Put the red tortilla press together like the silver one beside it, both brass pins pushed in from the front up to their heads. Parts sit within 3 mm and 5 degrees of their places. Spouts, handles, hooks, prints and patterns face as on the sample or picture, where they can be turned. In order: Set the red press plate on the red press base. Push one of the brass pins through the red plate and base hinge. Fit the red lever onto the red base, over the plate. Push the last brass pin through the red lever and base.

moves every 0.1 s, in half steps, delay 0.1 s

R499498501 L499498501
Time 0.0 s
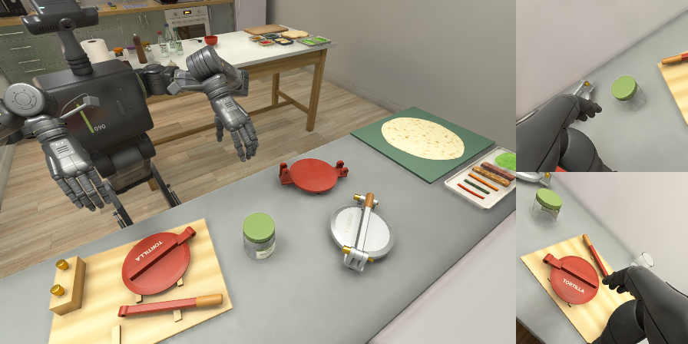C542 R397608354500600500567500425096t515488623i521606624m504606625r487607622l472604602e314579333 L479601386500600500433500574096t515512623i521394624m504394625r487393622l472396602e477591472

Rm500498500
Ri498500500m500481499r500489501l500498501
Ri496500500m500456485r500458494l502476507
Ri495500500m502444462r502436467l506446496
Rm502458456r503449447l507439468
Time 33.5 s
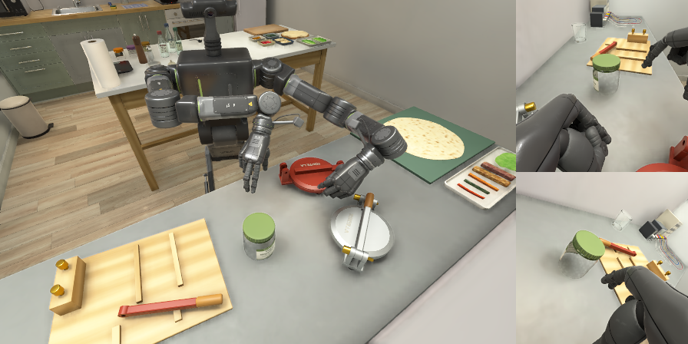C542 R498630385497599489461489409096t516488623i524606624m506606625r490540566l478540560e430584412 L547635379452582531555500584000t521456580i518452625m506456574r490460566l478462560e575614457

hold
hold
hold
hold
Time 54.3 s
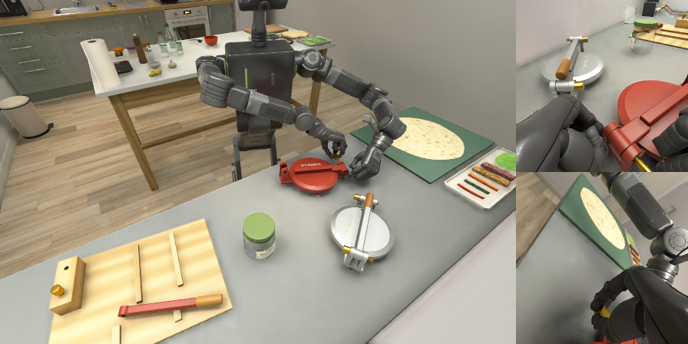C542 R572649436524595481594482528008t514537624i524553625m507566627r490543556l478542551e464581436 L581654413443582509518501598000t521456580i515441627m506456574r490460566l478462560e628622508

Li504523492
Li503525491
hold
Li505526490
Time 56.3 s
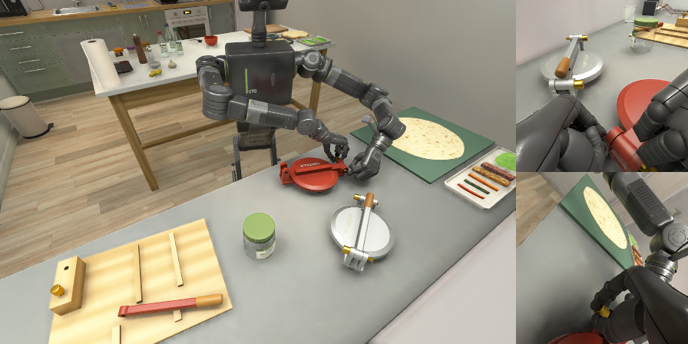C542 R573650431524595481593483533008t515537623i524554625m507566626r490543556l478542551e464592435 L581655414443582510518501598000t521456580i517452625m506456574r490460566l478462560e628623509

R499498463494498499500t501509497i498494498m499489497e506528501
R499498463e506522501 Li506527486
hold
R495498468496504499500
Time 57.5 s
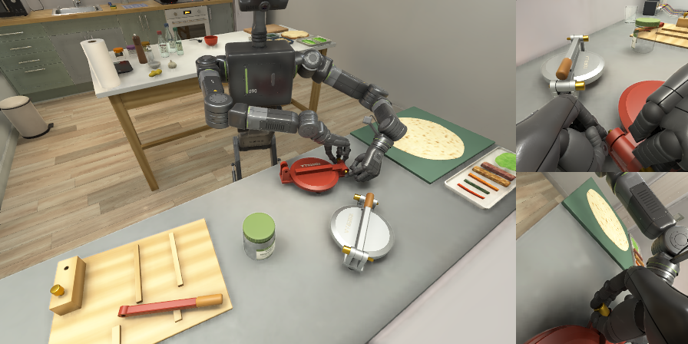C542 R574650429525595481591484537009t517539623i526557626m507569628r490543556l478542551e463600435 L581655411443582510518500598000t521456580i518457623m506456574r490460566l478462560e626624506

R497498505t500497500i500502500m500501499e504508501 L503484495i506522486
R498498508t500497500i500503500m500501499e504504501 L507478497i504516489
R498496510t499493501i500509500m500504499r500499502l500499501e502500500 L511470498i503511493
R496490516t499493501i500512499m500502499r501496503l501498505e500494500 L518456500i502508495
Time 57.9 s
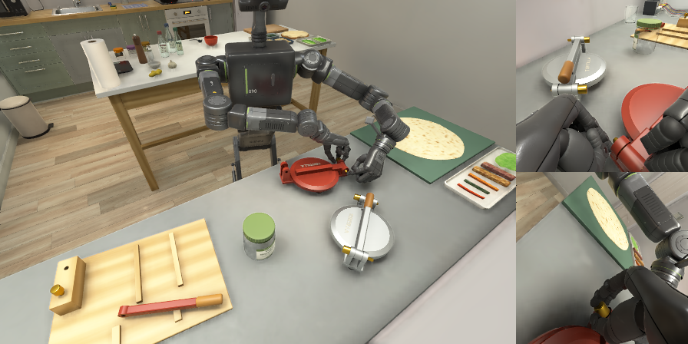C542 R573650430524595480592484536013t517536623i526558626m507571627r490543556l478542551e463600435 L582653410444582511519500598000t521458581i520467618m506456574r490460566l478462560e626623505

R495482519t498493501i498508499m499499499r500499505l500499503 L524444504i500501500
R494476523i498502500m499496499r500499503l501498505 L525442506i498490505
R494472523t499497500i498499500m500495499r500500506l501499504 L523446506i498488505
R494472517r500499505 L518456504
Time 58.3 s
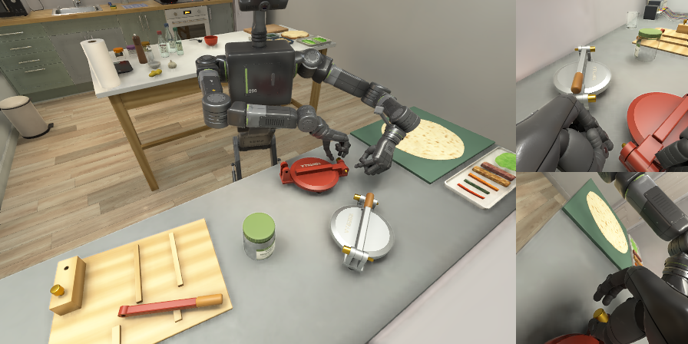C542 R573646434524595480592484536026t516528624i525568626m506570626r490541560l478540556e462597434 L588641410444582511519500598000t521457581i519460622m506456574r490460566l478462560e628618504

R495478513m500497500r500500504 L510470502i499494502
Rr500500502l500500502 L504486501i500499501
R497494503 Li500501500
Rr500500501l500500501 Li500501500
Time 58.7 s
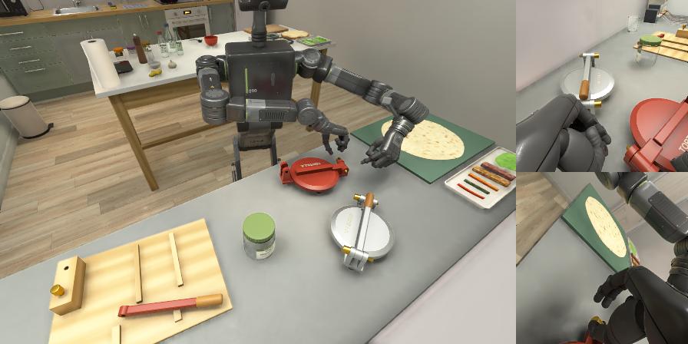C542 R573643436524595480592484537025t515527624i524567625m506567626r490540565l479539559e462595434 L590636410444582511519500598000t521456580i518453624m506456574r490460566l478462560e628617504

Li500499500
R498496501
R498486501
R500474502
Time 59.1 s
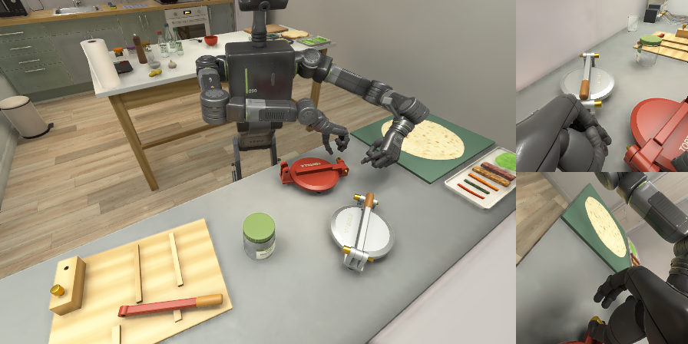C542 R573643436524595480592484536025t515527624i524567625m506567626r490540566l479539560e462595434 L590637410444582511519500598000t521456580i518455624m506456574r490460566l478462560e628617504

R499456504 Li499498501
R497444503
R496444501
R498450501
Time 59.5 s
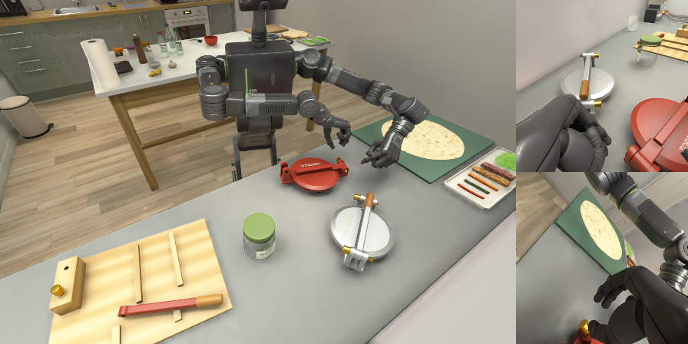C542 R573633436524595480592484536025t515527624i524567625m506567626r490540566l479539560e462589434 L590637410443582511519500598000t521456580i517453624m506456574r490460566l478462560e628617504

R498466501 Li500499500
R498478501
R498490501
Li500498501
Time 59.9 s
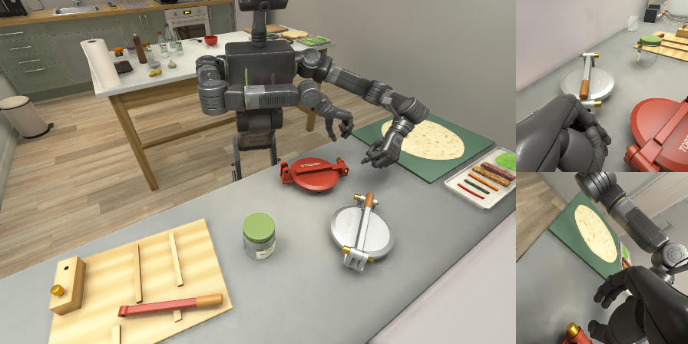C542 R573627436524595480592484536025t515527624i524567625m506567626r490540566l479539560e462587434 L590637410444582511519500598000t521456580i518454624m506456574r490460566l478462560e628617504

Li500498501
hold
hold
R497500503e504496501 L498498501e501490504
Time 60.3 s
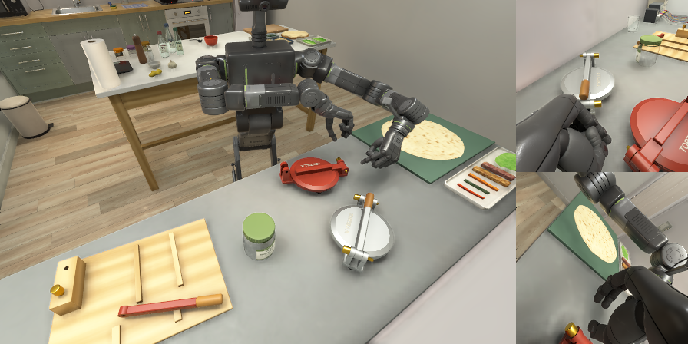C542 R573627436524595480592484536025t515527624i524567625m506567626r490540566l479539560e462587434 L590637410444582511519500598000t521456580i518453624m506456574r490460566l478462560e628617504

Re503492503 Le501484504
Re503488503 Le499480506
Re503486503 L497500503e497480505
Re503486503 Le497480505
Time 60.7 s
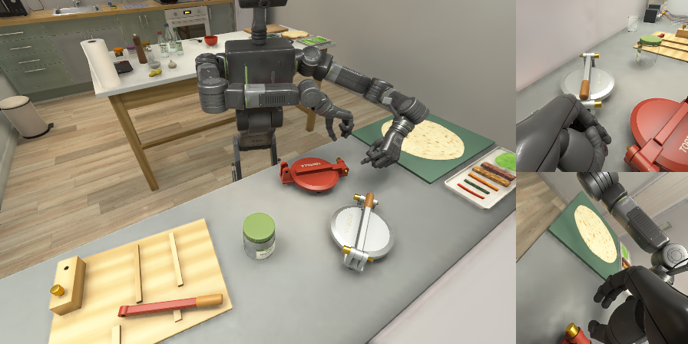C542 R573627436524595480592484536025t515527624i524567625m506567626r490540566l479539560e462585435 L590637410444582511519500598000t521456580i518453624m506456574r490460566l478462560e628614504

R498498501e503490503 L498498501e497484503
Le498490501
hold
hold
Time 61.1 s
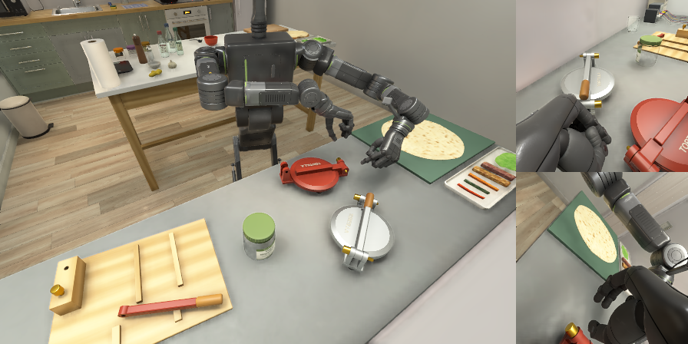C542 R573627436524595480592484536025t515527624i524567625m506567626r490540566l479539560e462582435 L590637410444582511519500598000t521456580i518453624m506456574r490460566l478462560e628610505

hold
L497496503
hold
B500500502
B500498508
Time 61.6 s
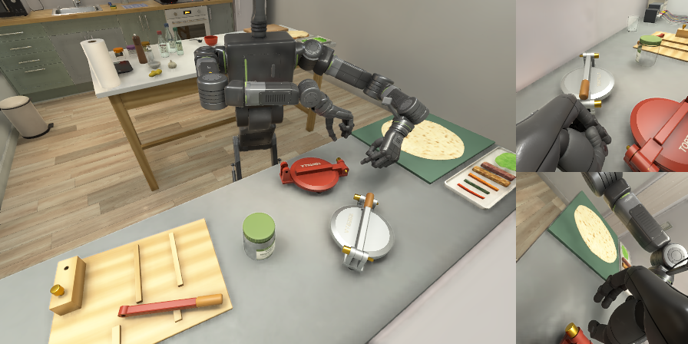C542 R573627436524595480592484537025t515527624i524567625m506567626r490540566l479539560e462582435 L590637410444582511519500598000t521456580i518453624m506456574r490460566l478462560e628610506

B500496519
B500493531
B501491542
B501488551
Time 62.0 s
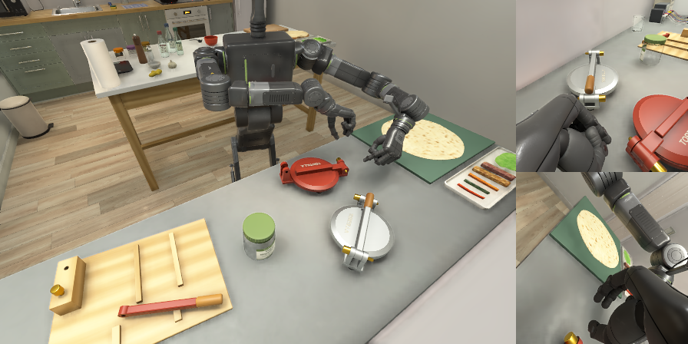C542 R577627441526595482589484543025t515527624i524567625m506567626r490540566l479539560e467582431 L596637417443582507512500599000t521456580i518453624m506456574r490460566l478462560e626610516

B501487559
B501485566
B501484572
B501483576
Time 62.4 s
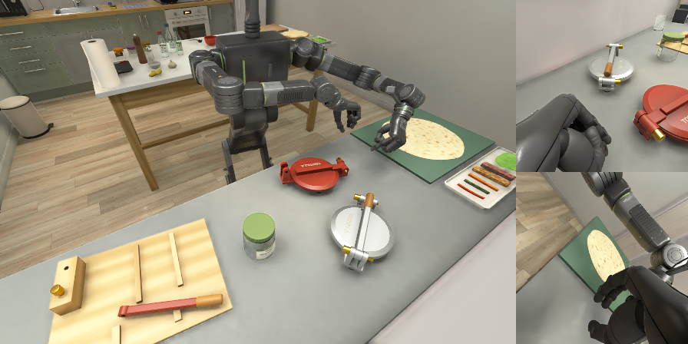C542 R584627453528595486581484556025t515527624i524567625m506567626r490540566l479539560e476582427 L607637432443582498496500600000t521456580i518453624m506456574r490460566l478462560e622610533

B502483577
B502483578
B501484576
B501484572
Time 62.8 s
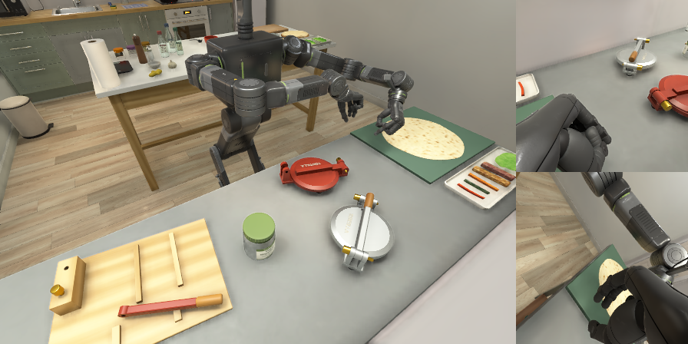C542 R592627476531595494563484576025t515527624i524567625m506567626r490540566l479539560e497582422 L620637462445582482470500595000t521456580i518453624m506456574r490460566l478462560e605610566

B501485567
B501487561
B501489553
B501490544
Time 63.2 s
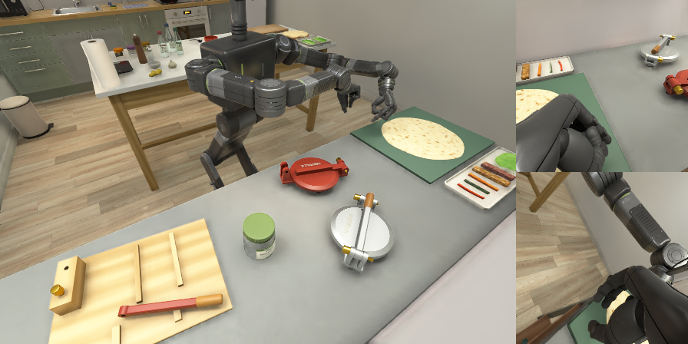C542 R594627492531595500549484586025t515527624i524567625m506567626r490540566l479539560e508582422 L624636483449582473453500588000t521456580i518453624m506456574r490460566l478462560e594610581

B501492534
B500495523
B500498512
hold
